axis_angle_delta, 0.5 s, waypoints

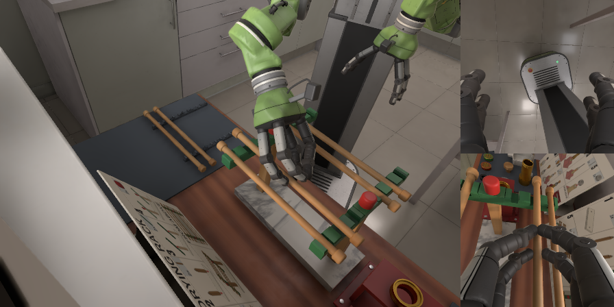R 746 44 250, 46 62 -63, 89 -35 30, 0, tips 18 -6 146, 18 7 146, -18 12 147, -18 -12 147. L 301 96 214, 6 -13 -99, -30 -95 10, 126, tips 18 74 147, 18 -74 147, -18 -74 147, -18 74 147. Base. Camera 1111 96 652, -62 -31 -72, -50 87 5

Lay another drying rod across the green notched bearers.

right position: -0.1 0.1 -1.7; gripper: 0.1; thumb: 0.0 0.3 -0.1; index: 0.0 -0.3 -0.1; middle: 0.0 -0.6 -0.2; ring: 0.0 0.6 -0.2
left position: 0.0 0.0 0.0; rotation: 0.38 -0.79 0.47 0.1
base: 0.0 0.0 0.0
